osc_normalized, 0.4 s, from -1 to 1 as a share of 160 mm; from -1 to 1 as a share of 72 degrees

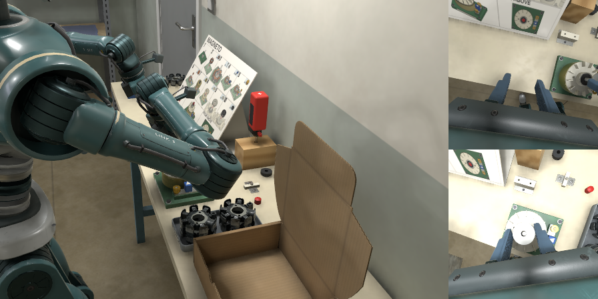R 406 -9 123, 41 10 -91, 26 -97 1, 41. L 416 177 151, 35 -9 -93, -26 -97 0, 47. Base. Camera -123 -945 720, 51 71 -49, 82 -57 3

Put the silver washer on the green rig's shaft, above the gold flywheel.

[-0.007, 0.003, -0.009, 0.000, 0.000, 0.000, 0.47, 0.000, 0.000, 0.000, 0.000, 0.000, 0.000, 0.14, 0.000, 0.000, 0.000]
